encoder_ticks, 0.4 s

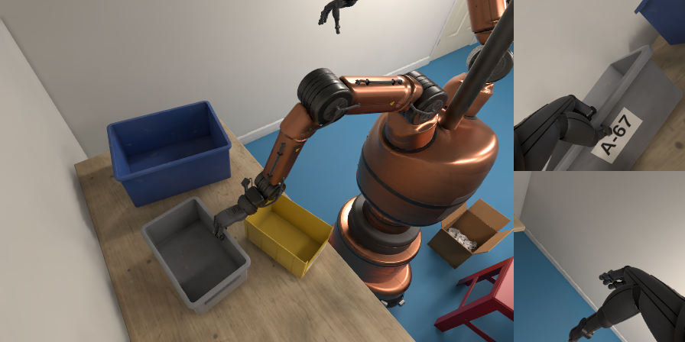R joints -26 34 5 95 119 -41 -113, 538 28 1253, 0 0 -100, 100 0 0, 81, tips 13 -10 103, 18 89 104, 3 90 105, -11 90 102. L joints 80 47 0 97 13 -44 -8, 132 758 959, 1 37 -93, -3 -93 -37, 0, tips 14 -33 104, 18 -43 105, 2 -41 103, -11 -40 102. Torso joints 291. Camera -309 905 1759, 55 -35 -75, -54 -84 0
1749,2438,2106,3126,3406,1576,764,81,13,-10,103,18,89,104,3,90,105,-11,90,102,2953,2585,2049,3156,2191,1551,1956,0,14,-33,104,18,-43,105,2,-41,103,-11,-40,102,291

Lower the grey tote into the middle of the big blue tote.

1750,2437,2106,3127,3406,1577,764,81,13,-10,103,18,89,104,3,90,105,-11,90,102,2818,2604,2002,3058,2579,1548,1791,0,19,-74,74,15,-16,89,4,-34,99,-9,-32,98,291
